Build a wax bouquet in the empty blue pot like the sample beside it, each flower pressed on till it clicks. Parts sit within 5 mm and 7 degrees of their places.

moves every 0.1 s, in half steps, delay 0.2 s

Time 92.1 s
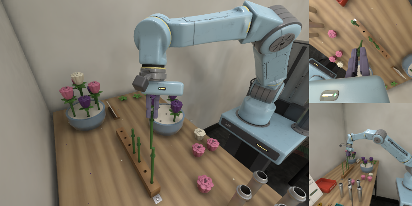C533 R498559330498594465400500505007e580507362

R539438575
R541442579
R544448582
R545456584e546458545
R545466586500500498500
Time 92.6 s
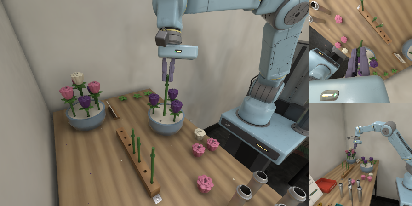C533 R509541349498594465400499505007e592492375

R546478590
R547500592500500500500
R545522586
R540550575
R531572560
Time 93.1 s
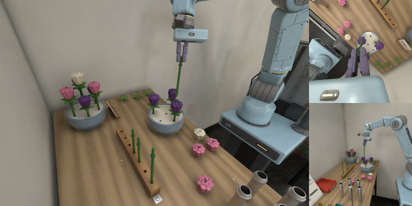C533 R522534373498593464400500505007e605482388

R520588540
R512594526
R506586515
R504572507
R501550504
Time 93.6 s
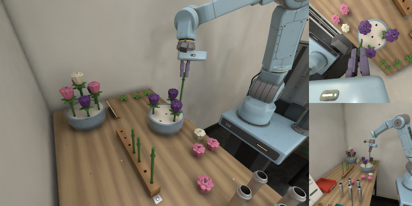C533 R530553387498593465400500504007e607480393

R500528502
R500514500
hold
hold
hold
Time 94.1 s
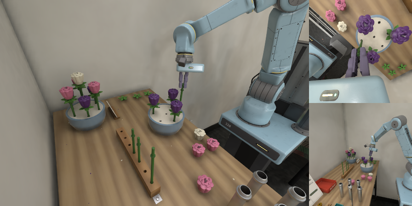C533 R530566388498594465400500504007e603482391

hold
R501502498
R503506497502502500500
R503508497
R502510500502500500500
R500510500
R500510500
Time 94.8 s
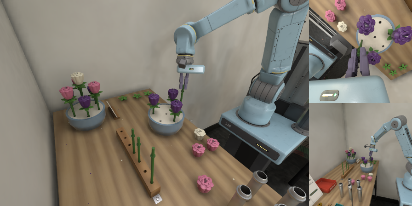C533 R531567388498594466400500505007e603482390

R500510500
R500510500
R500510500
R500512500
R500512500
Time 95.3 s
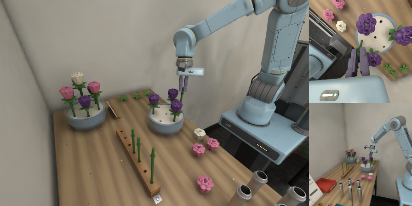C533 R531569388498594466400500505007e602482389

R500510500
R500510500
R500510500
R500510500
R500510500
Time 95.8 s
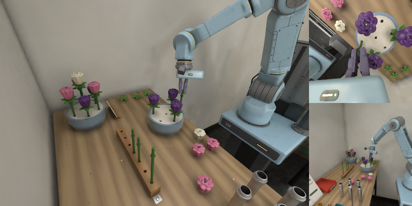C533 R531572388499594466400500505007e601483389

R500510500
R500510500
R500510500
R500512500
R500512500
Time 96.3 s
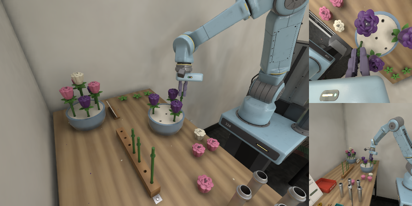C533 R531575388499594466400500505007e599484388

R500510500
R500508500
hold
R500502500
Re500502492
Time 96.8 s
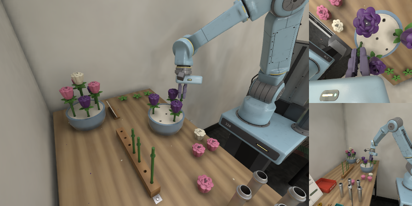C533 R531578388499594466400500505007e598485387

hold
R500502500
R500502500500500500515
hold
hold
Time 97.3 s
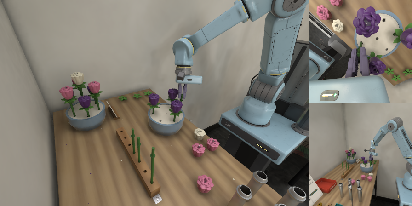C533 R531578388498594466400500505007e598485386

hold
hold
hold
R494490501
R490476500
R491460496
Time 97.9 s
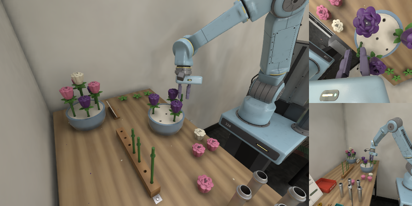C533 R531578388499594466400500505022e598485386

R488446486
R475444465500502500500
R459454440500506500500
R449468424500508500500
R443474417500510500500
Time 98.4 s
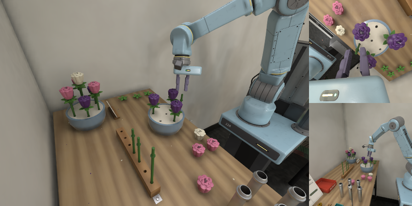C533 R525566383498594466400500506022e600484387

R441484417498510500500
R441490415498510500500
R438494414499512502500
R438500414499512502500
R441504417498512500500
